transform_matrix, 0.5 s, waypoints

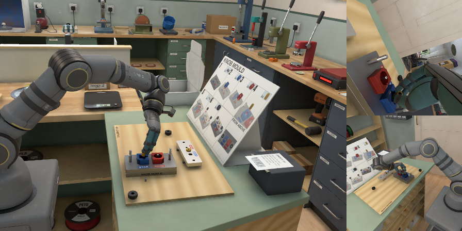R 445 36 932, -38 -22 -90, 1 -97 24, 5, tips 13 30 104, 20 47 106, 5 48 106. Base. Camera 305 -785 1398, 24 89 -39, 97 -23 5
matrix: 0.926 0.009 -0.378 0.445 -0.082 -0.971 -0.224 0.036 -0.369 0.239 -0.898 0.932; gripper: 0.005; thumb: 0.013 0.030 0.104; index: 0.020 0.047 0.106; middle: 0.005 0.048 0.106
base: 0.000 0.000 0.000

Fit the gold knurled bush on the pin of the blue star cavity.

matrix: 0.985 -0.028 -0.171 0.441 -0.046 -0.994 -0.101 0.035 -0.167 0.108 -0.980 0.935; gripper: 0.000; thumb: 0.015 0.040 0.101; index: 0.019 0.041 0.103; middle: 0.005 0.040 0.102
